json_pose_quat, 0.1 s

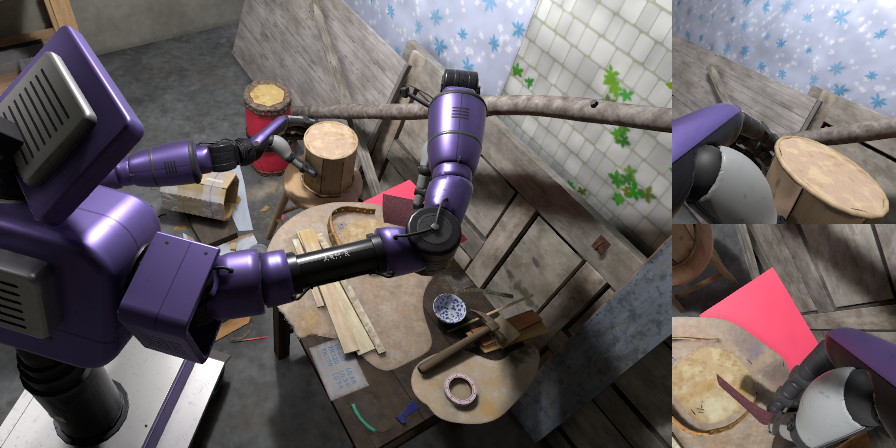R 673 -762 767, -76 18 -63, 53 -39 -75, 0, tips 24 73 218, 37 93 221, 7 88 219, -22 88 213, -48 91 191. L 947 -381 594, 24 -86 -46, -97 -16 -20, 152, tips 26 9 218, 37 -173 219, 7 -166 219, -22 -165 212, -48 -167 187. Camera -388 -710 1925, 61 10 -78, 26 -96 8
{"right": {"position": [0.673, -0.762, 0.767], "rotation": [0.299, -0.775, -0.463, 0.310], "gripper": 0.000, "thumb": [0.024, 0.073, 0.218], "index": [0.037, 0.093, 0.221], "middle": [0.007, 0.088, 0.219], "ring": [-0.022, 0.088, 0.213], "little": [-0.048, 0.091, 0.191]}, "left": {"position": [0.947, -0.381, 0.594], "rotation": [0.266, 0.617, -0.591, 0.447], "gripper": 0.152, "thumb": [0.026, 0.009, 0.218], "index": [0.037, -0.173, 0.219], "middle": [0.007, -0.166, 0.219], "ring": [-0.022, -0.165, 0.212], "little": [-0.048, -0.167, 0.187]}}

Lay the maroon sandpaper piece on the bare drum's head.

{"right": {"position": [0.698, -0.720, 0.772], "rotation": [0.317, -0.813, -0.404, 0.274], "thumb": [0.027, 0.088, 0.213], "index": [0.036, 0.082, 0.217], "middle": [0.007, 0.087, 0.217]}, "left": {"position": [0.948, -0.381, 0.594], "rotation": [0.261, 0.617, -0.589, 0.451], "gripper": 0.137, "thumb": [0.027, -0.002, 0.220], "index": [0.037, -0.167, 0.220], "middle": [0.007, -0.163, 0.220], "little": [-0.049, -0.166, 0.187]}}
